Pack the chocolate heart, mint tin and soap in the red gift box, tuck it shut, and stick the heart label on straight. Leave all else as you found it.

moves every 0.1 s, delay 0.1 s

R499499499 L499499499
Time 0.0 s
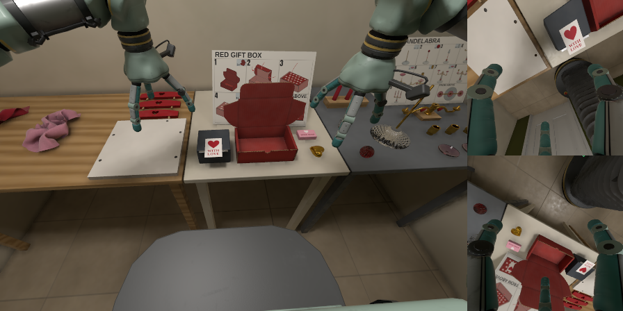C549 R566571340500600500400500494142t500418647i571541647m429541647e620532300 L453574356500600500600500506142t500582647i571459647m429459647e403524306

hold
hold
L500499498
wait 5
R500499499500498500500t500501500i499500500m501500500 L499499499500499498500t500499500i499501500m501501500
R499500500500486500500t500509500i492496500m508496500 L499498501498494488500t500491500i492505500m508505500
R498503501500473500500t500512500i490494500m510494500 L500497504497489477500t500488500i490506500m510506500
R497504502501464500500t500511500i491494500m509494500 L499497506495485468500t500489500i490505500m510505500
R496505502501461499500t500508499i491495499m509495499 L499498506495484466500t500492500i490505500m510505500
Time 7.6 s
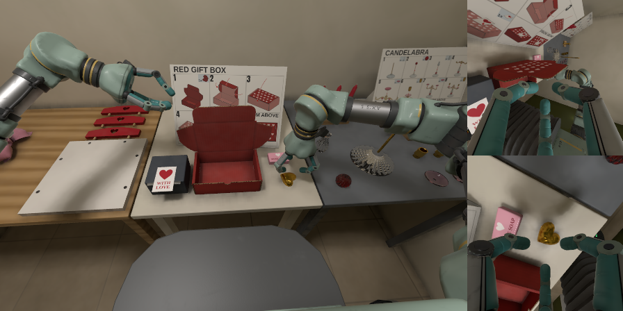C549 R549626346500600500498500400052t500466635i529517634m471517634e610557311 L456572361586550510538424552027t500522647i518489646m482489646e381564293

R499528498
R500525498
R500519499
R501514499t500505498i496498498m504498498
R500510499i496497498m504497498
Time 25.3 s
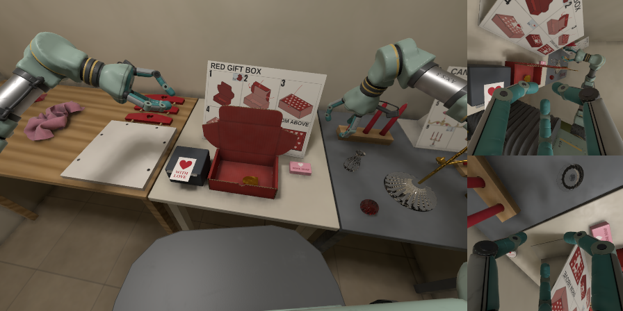C549 R595606377496598521407504462068t500458647i537521646m463521647e623553299 L457572361586550510538424552027t500522647i518489646m482489646e381564292

R518499479499506500500 B501490526
R518499479499506500500 B501490526
R517498478500506500500 B500489527
R517498476500506500500 B500489527
R517498475500506500500 B501489527
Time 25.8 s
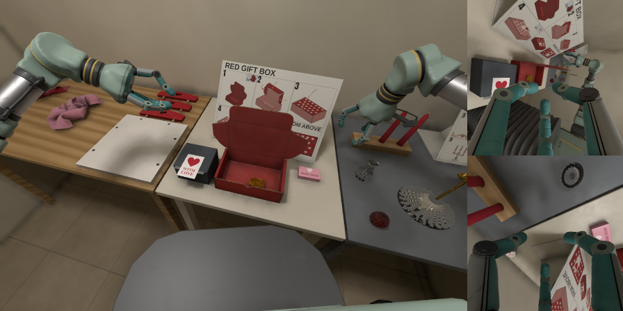C549 R603606368498598521404504471068t500458647i537521646m463521647e630553290 L457572361586550510538424552027t500522647i518489646m482489646e381564293

R517498475500506500500 B501489527
R515499477500506500500 B501489528
R515499476500506500500 B500489528
R515499475500506500500 B501490527
R515498474500506500500 B500490527
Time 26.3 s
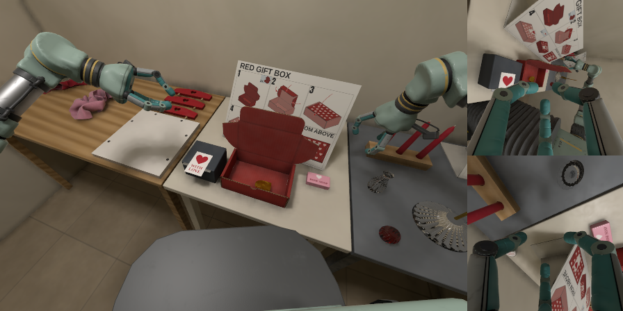C549 R610606358500598521402504480068t500458647i537521646m463521647e636554280 L456572361586550510538424552027t500522647i518489646m482489646e381564293

R514498474500506500500 B501489527
R513498475500506500500 B500489527
R513499474500506500500 B501489527
R512499475499506500500 B500490527
R511498474499505500500 B501490526
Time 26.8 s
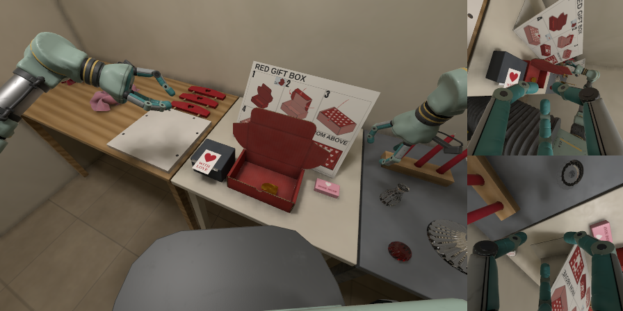C549 R617606347502598521401504489068t500458647i537521646m463521647e641553269 L456572361586550510538424552027t500522647i518489646m482489646e381564293

R511498475500505500500 B501490525
R510498475500505500500 B501490525
R510499476500506500500 B500490525
R509499475500506500500 B500490525
R508499475500505500500 B500490524
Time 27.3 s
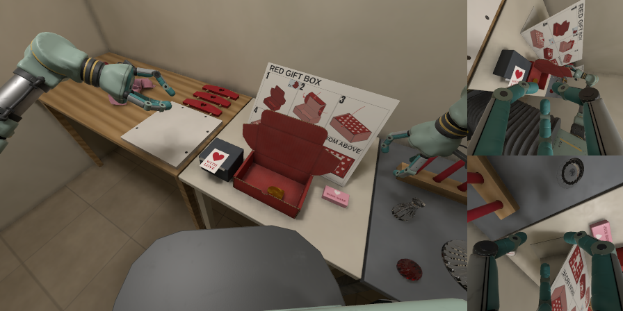C549 R622606337504598521400504498068t500458647i537521646m463521647e644553258 L456572362586550510538424552027t500522647i518489646m482489646e381564293

R507499476500505500500 B501491523
R507499478500505500500 B501492522
R506498479500505500500 B501492521
R506498479500504500500 B500492521
R506498479500504500500 B500492520
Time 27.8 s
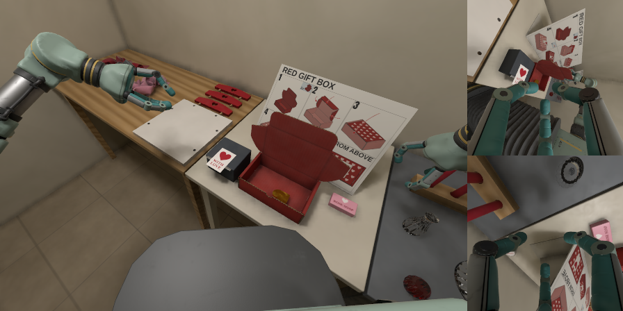C549 R626606327506598520400505506068t500458647i537521646m463521647e646551248 L456572362586550510538424552027t500522647i518489646m482489646e381564293

R505498479500504500500 B500492519
R504498481500504500500 B500493517
R504499482500504500500 B500493517
R504499483500504500500 B500494516
R503498484500503500500 B501494515
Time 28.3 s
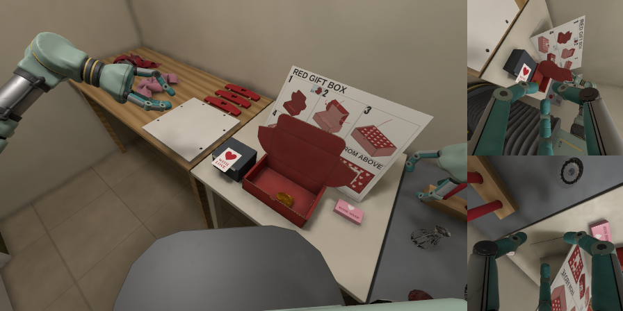C549 R628606318507598520401504512068t500458647i537521646m463521647e647550240 L456572362586550510538424552027t500522647i518489646m482489646e381564293

R503498485500503500500 B501495514
R502498486500503500500 B500495513
R502499487 B500495512
R501499487500502500500 B500496510
R501499489500502500500 B500496509
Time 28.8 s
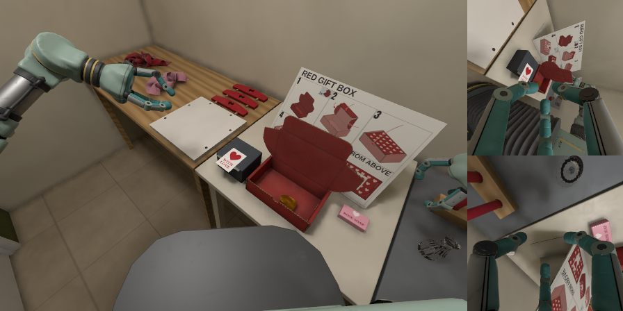C549 R630606312508598520402504517068t500458647i537521646m463521647e647549233 L456572362586550510538424552027t500522647i518489646m482489646e381564293

R501499491499502500500e500502496 B500497508
R500498492e500504498 B500497507
R501498493500501500500 B500498506
R500498494 B500498505
R500498495500501500500
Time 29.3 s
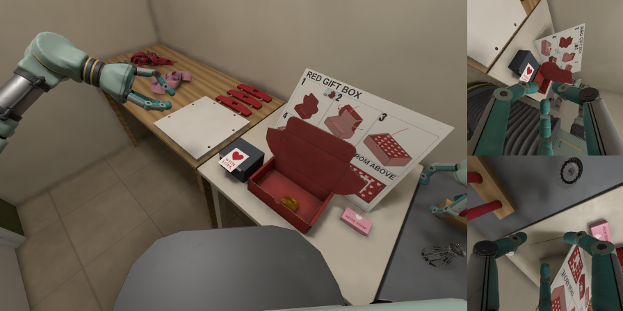C549 R631605308508598519402504519068t500458647i537521646m463521647e646550230 L456572362586550510538424552027t500522647i518489646m482489646e381564293

R499499497500501500500 B500499502
hold
hold
R500498499
hold
hold
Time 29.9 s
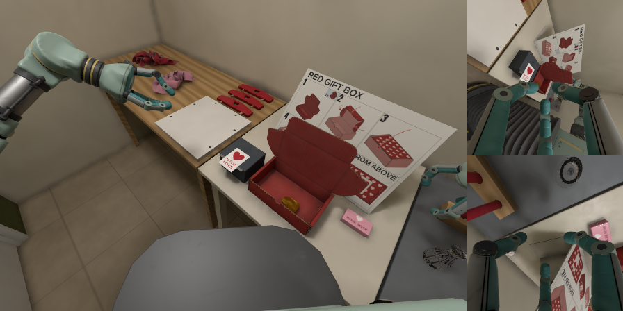C549 R631606307508598519402504520068t500458647i537521646m463521647e646550229 L456571362586550510538424552027t500522647i518489646m482489646e381564293

hold
R512485504499501501500
R524472510498501502500
R535466518497501503500
R537472523497501503500
R539482531497502503500
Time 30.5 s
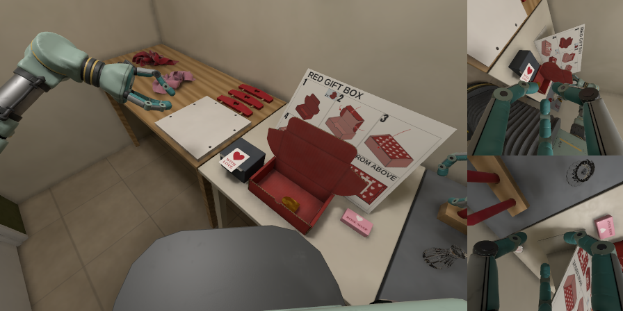C549 R639597312506598517402502521068t500458647i537521646m463521647e647549232 L456571362586550510538424552027t500522647i518489646m482489646e381564294

R540490537497502503500
R539497541497502503500
R537502542497501503500
R529509542498501502500
R521516541498501501500
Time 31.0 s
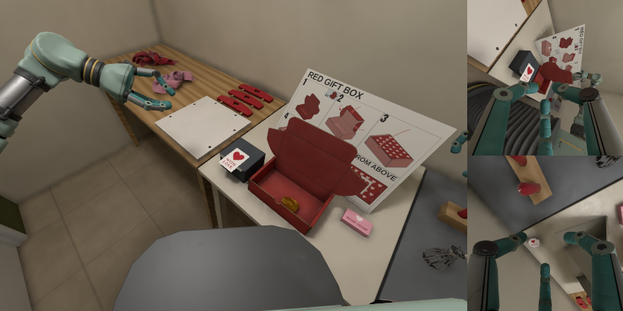C549 R657595328500599511403497524068t500458647i537521646m463521647e646551251 L456571362586550510538424552027t500522647i518489646m482489646e381564293

R511523540
R504528539
R498533539
R496535539
R495536540
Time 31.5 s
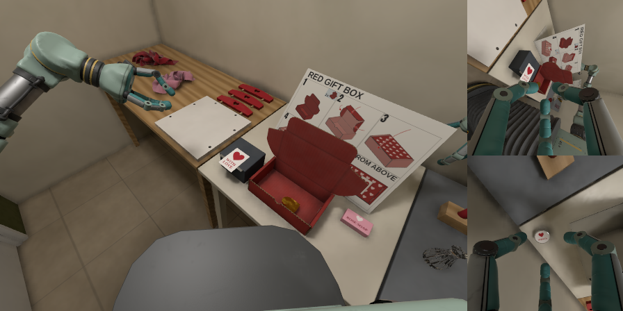C549 R660607346499600510403497524068t500458647i537521646m463521647e640555272 L456571362586550510538424552027t500522647i518489646m482489646e381564293

R495533537
R495523525
R497510511
hold
hold
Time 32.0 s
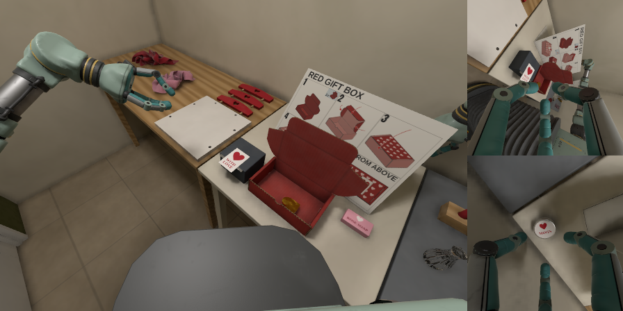C549 R659619358499600510403497524068t500458647i537521646m463521647e632561287 L456572361586550510538424552027t500522647i518489646m482489646e381564292

hold
hold
hold
R498498500
R497497500
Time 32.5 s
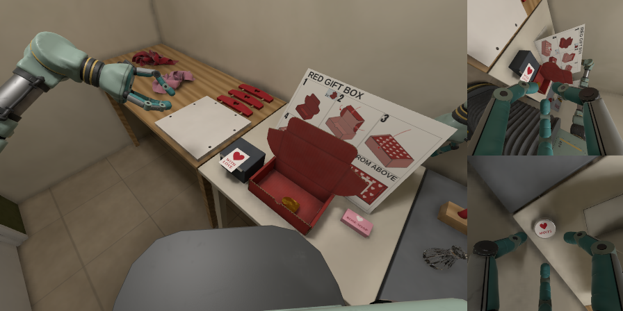C549 R659618358500600510403497524068t500458647i537521646m463521647e632561287 L456571361586550510538424552027t500522647i518489646m482489646e381564293

hold
hold
R499498498
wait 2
R501509498499500499500
R502521498498500499500
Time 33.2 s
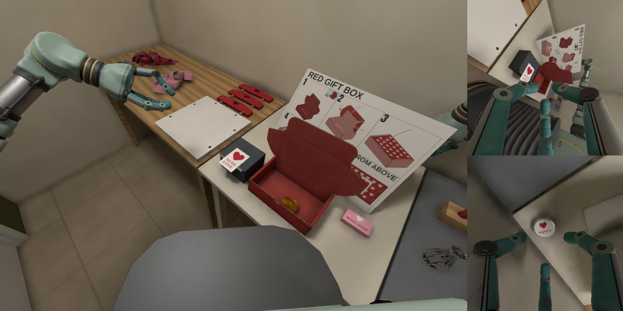C549 R659618359500599510403497524068t500458647i537521646m463521647e632561287 L456571361586550510538424552027t500522647i518489646m482489646e381564293

R502530498497500499500
R502530498497500499500
R501527499
R500524498
R499519499
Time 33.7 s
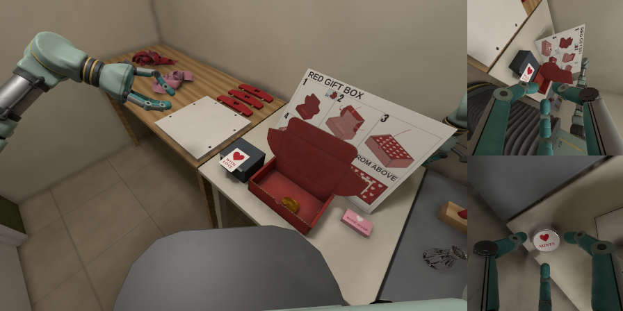C549 R660631358501600506403499524068t500458647i537521646m463521647e628566291 L456571361586550510538424552027t500522647i518489646m482489646e381564293

R499514498
hold
hold
hold
R499498498t500504500i497498500m504498500
Rt500505500i496498500
